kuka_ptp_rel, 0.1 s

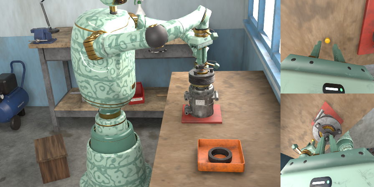R joints 113 21 -92 85 141 -116 -47, 521 -81 280, 0 0 -100, -51 -86 0, 16. L joints 84 31 -94 94 105 -95 76, 496 135 50, 0 0 -100, -30 -95 0, 38. Torso joints 294. Base. Camera 680 -1615 797, -27 88 -40, 96 26 -7

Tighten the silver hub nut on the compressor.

R: PTP_REL {A1 1.95, A2 -0.34, A3 -2.90, A4 -0.17, A5 0.81, A6 2.60, A7 10.74}
R: GRIP(8.0)
